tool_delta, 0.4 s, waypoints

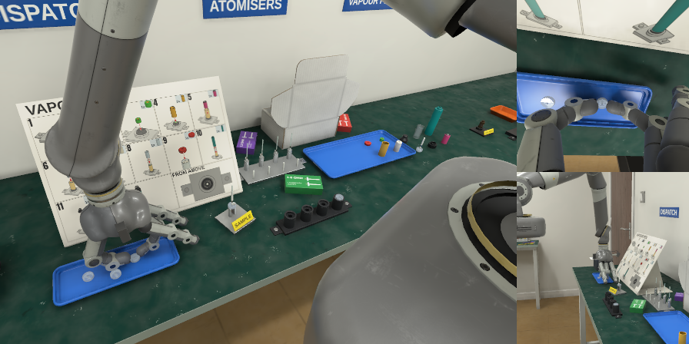R -224 542 398, 6 100 4, 84 -7 54, 12, tips 0 -19 158, 30 118 163, 0 15 160, -30 118 163. Camera 1354, 3 61 79, 100 -6 0

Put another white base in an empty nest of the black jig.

R500502485500500500488t500502499i500493505m500496498r500493505
